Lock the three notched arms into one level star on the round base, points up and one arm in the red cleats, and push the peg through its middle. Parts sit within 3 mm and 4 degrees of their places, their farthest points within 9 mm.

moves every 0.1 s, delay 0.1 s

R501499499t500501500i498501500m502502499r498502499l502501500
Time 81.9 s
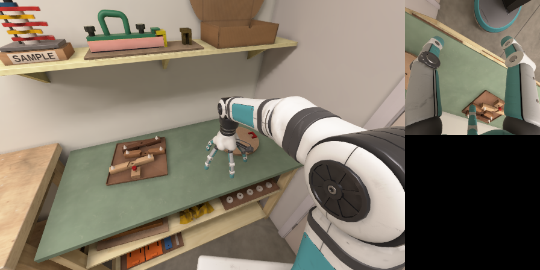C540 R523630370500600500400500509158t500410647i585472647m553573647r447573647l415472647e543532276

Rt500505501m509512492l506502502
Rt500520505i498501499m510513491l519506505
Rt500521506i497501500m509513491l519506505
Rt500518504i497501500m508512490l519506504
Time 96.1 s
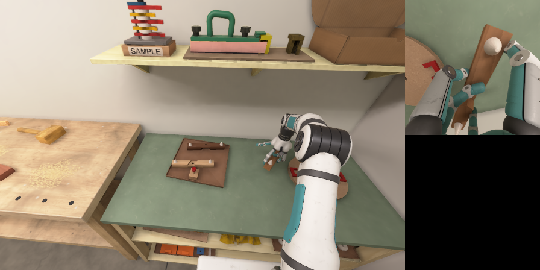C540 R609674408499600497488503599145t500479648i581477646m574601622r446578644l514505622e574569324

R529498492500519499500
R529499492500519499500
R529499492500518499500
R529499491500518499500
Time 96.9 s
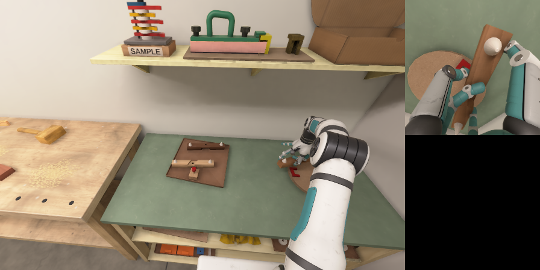C540 R635674402499600497544504590145t500479648i581477646m574601622r446578644l514505622e586574322

R528501491499518499500
R527503492500517499500
R522511493500514499500
R517517495500511499500
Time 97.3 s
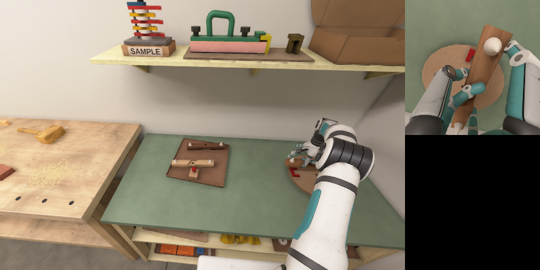C540 R646677399499600496565504576145t500479648i581477646m574601622r446578644l514505622e591580322

R510520496500507499500
R505518498
R501514499500501500500
R499510499
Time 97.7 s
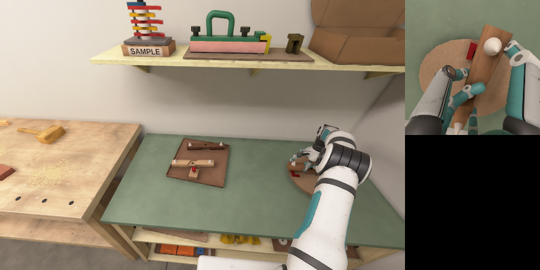C540 R649685398498600495570504571145t500479648i581477646m574601622r446578644l514505622e594586323

R499505499
hold
hold
hold
hold
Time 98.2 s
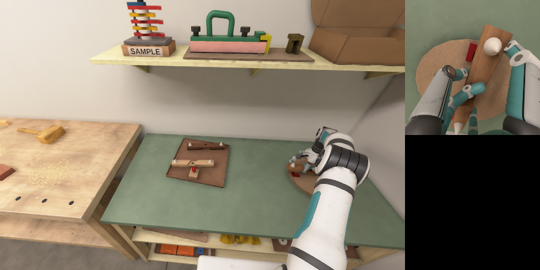C540 R649687398498600496570504571145t500479648i581477646m574601622r446578644l514505622e594587324

hold
R497498499
hold
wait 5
R508499497503500500500
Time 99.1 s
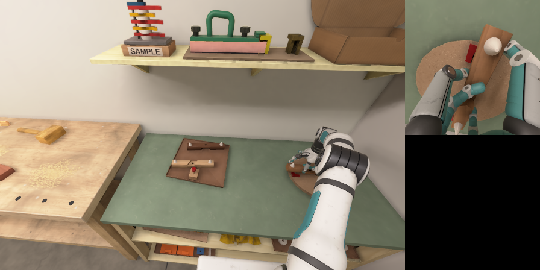C540 R649687398498600496570504571145t500479648i581477646m574601622r446578644l514505622e594586324

R517499496506500500500
R521499495507500500500
R520500495507500500500
R516500496506500500500
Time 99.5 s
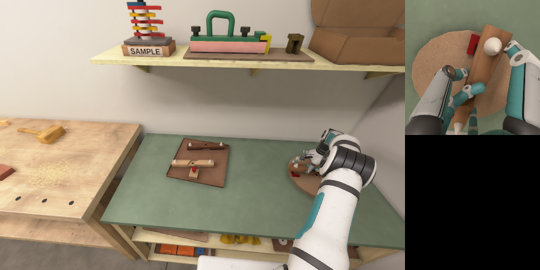C540 R656687397498600504570499572145t500479648i581477646m574601622r446578645l514505622e598586320

R513500496505500499500
R507502498
R502504498
R501504499
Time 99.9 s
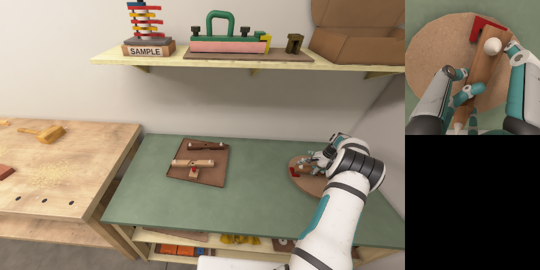C540 R661689396498600509570495571145t500479648i581477646m574601622r446578645l514505622e600587319

R502501499
R501500499500501498500
R499501498500501497500
R498500496500500498500
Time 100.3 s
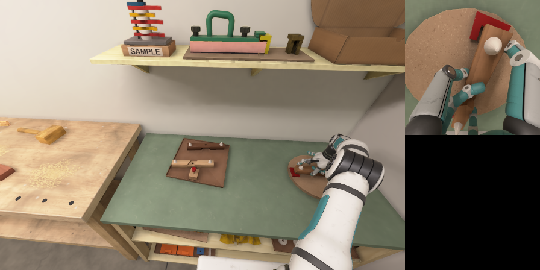C540 R661691396500600509570494571145t500479648i582477645m574601622r446578645l514505622e600587319

R498499495499500499500
R499500498494500500500
R499501501490500501500
R499502503490500501500t500505498
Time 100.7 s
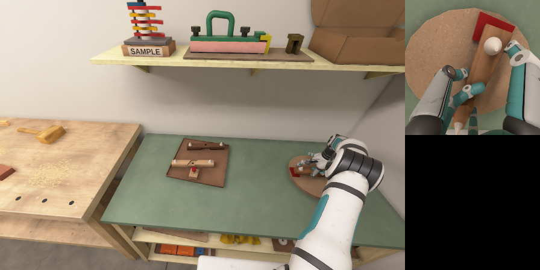C540 R661691395500600503570497571144t500479647i582477645m574601622r446578645l514505622e600592322

R499502502494500501500t500507498l499499502
R498502501t500510496
R498502500499500500500t500514494r498496501l499499502
R499500501t500516492i497495500
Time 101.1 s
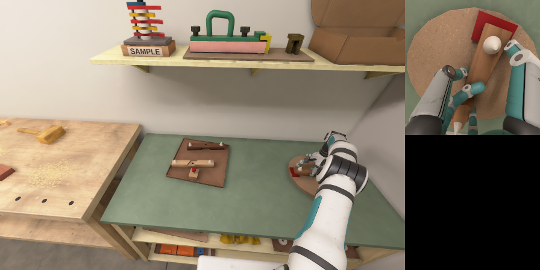C540 R661693396499600495570504571145t500477649i582476645m574601622r446576645l514504622e600598324

R499499501t500517491
R499499501
hold
hold
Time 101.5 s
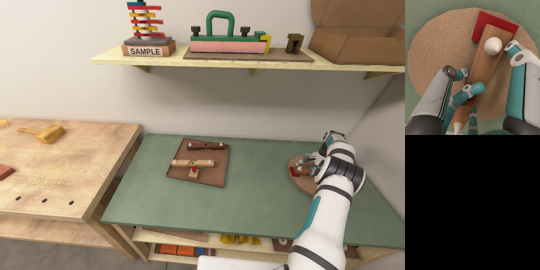C540 R661693397499600495570505571145t500479648i582478645m574601622r446578645l514504622e600600324

hold
hold
Rt500495499i497496502r499496501l499500501
Rr497495501
Rt500495498r496494500
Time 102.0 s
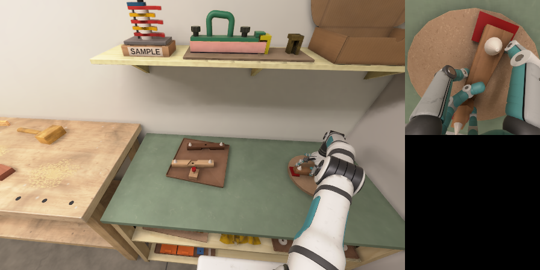C540 R661693397499600495570504571146t500476647i582477646m574601622r446577645l514504622e600600324

Rt500495498r496495500l499500501
Rt500495498i498497500r497495500
Rt500494498i498497501r499496501
Rt500491500r501498501
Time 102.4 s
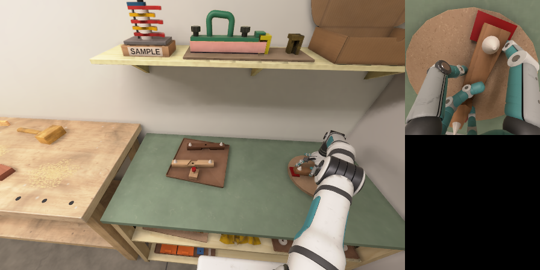C540 R661693397499600495570504571150t500469645i580475647m574601622r444573645l513504622e600600324

R499499498500501499500
Rt500487503i498498501r504503501l501500500
R499499498t500490502i498498501r505503501
Ri498497501
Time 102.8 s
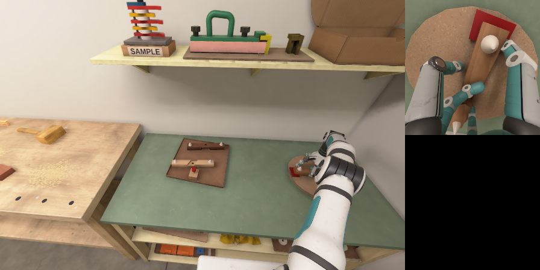C540 R661693397499600495570504571158t500457647i580474648m574601622r446575646l513504623e600599324

Rr499500500
R499499500i498497501r497499499
R500498504i498497501l499500500
R500494507
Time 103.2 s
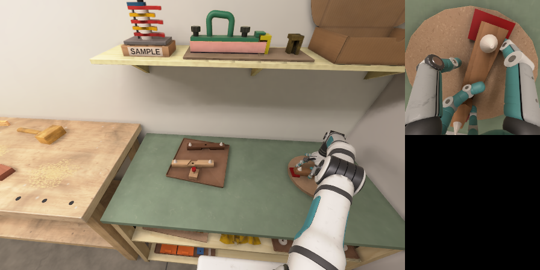C540 R661693397499600495571504571158t500453647i579471648m574601622r447575646l514504623e600601324

R500484505r499500500
R498472501t500501500i499499500
R494461499t500502500
R487457500
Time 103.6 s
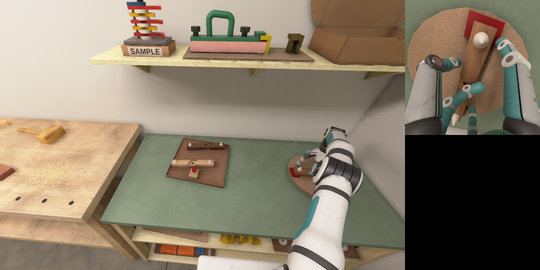C540 R661685399500600495571504571158t500453647i578469649m574601622r445575645l513504623e599596324

R470469502500499501500
R453484504
R444494505500499500500
R443497504501498500500
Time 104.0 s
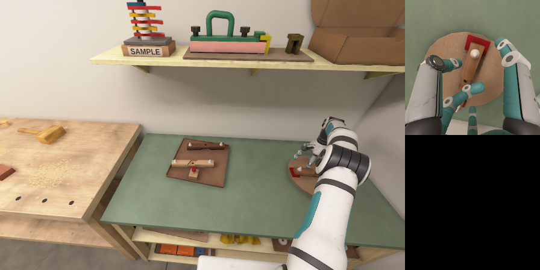C540 R646674401499600495570504572158t500455647i577469649m574601622r445575646l513504623e590580323

R444499504
R444499504
R444499505500499500500
R444499505
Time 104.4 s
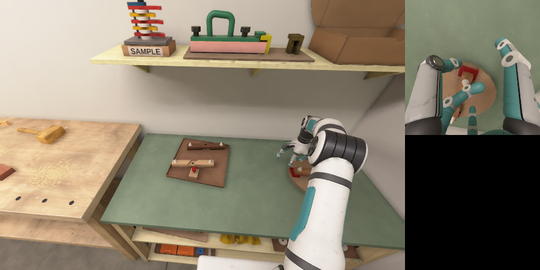C540 R622674404499600496569503573158t500455647i577469649m574601622r445575646l513504623e578569323

R445499504501499501500
R445499504501499501500
R445499504
R445499505500499500500
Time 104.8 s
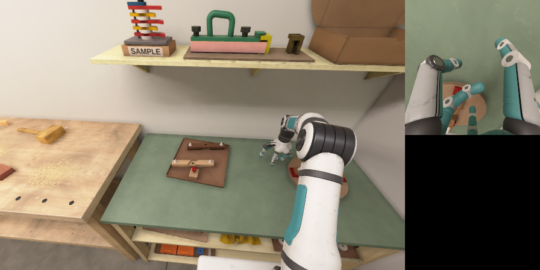C540 R598674406500600497567502574158t500455647i577469649m574601622r445575646l513504623e567563323

R445499505500498500500
R445499504
R445499504501499501500
R445499504501499501500
